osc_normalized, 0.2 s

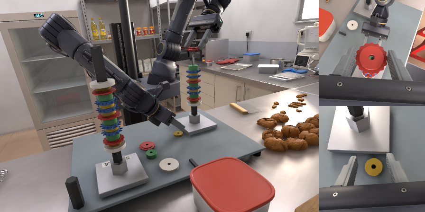R 503 19 879, -9 70 -71, 99 13 0, 48. L 471 119 1153, 24 -66 -71, -94 -34 0, 53. Base. Camera 1092 -259 1213, -88 32 -36, 37 92 -8

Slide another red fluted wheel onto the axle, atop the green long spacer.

[0.000, 0.000, 0.000, 0.000, 0.000, 0.000, 0.12, -0.009, -0.004, -0.007, 0.000, 0.000, 0.000, 0.19, 0.000, 0.000, 0.000]
